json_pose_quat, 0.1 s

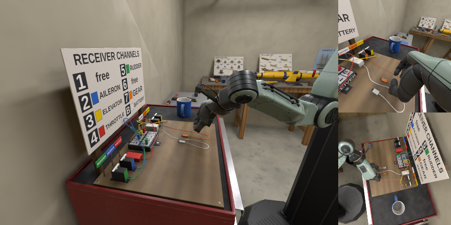R 595 -207 48, 37 -24 -90, -55 -84 0, 3, tips 22 40 129, 24 73 131, 8 52 90, -13 48 80. Camera 888 269 345, -33 -86 -38, -93 37 -2
{"arm": {"position": [0.595, -0.207, 0.048], "rotation": [0.063, 0.934, -0.277, 0.218], "gripper": 0.003, "thumb": [0.022, 0.040, 0.129], "index": [0.024, 0.073, 0.131], "middle": [0.008, 0.052, 0.090], "ring": [-0.013, 0.048, 0.080]}}

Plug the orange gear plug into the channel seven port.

{"arm": {"position": [0.595, -0.211, 0.033], "rotation": [0.069, 0.926, -0.297, 0.223], "gripper": 0.004, "index": [0.024, 0.072, 0.131], "ring": [-0.013, 0.048, 0.079]}}
